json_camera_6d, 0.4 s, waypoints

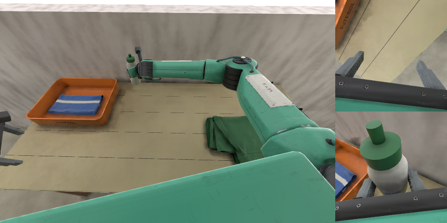R -206 -244 750, -56 -25 79, 77 -50 39, 57. L -542 128 461, -2 47 88, 43 80 -42, 109. Base. Head -12 52. Camera 656, 0 -61 -79
{"right": {"position": [-0.206, -0.244, 0.750], "rotation": [-0.296, -0.832, -0.469, 0.773, -0.497, 0.394], "gripper": 0.057}, "left": {"position": [-0.542, 0.128, 0.461], "rotation": [0.903, -0.369, 0.221, 0.430, 0.801, -0.417], "gripper": 0.109}, "base": [0.000, 0.000, 0.000], "head": [-0.209, 0.906]}

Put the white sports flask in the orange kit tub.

{"right": {"position": [-0.206, -0.244, 0.750], "rotation": [-0.296, -0.832, -0.469, 0.773, -0.497, 0.394], "gripper": 0.047}, "left": {"position": [-0.542, 0.128, 0.461], "rotation": [0.903, -0.368, 0.223, 0.429, 0.801, -0.417], "gripper": 0.109}, "base": [0.025, 0.118, 0.002], "head": [-0.210, 0.906]}
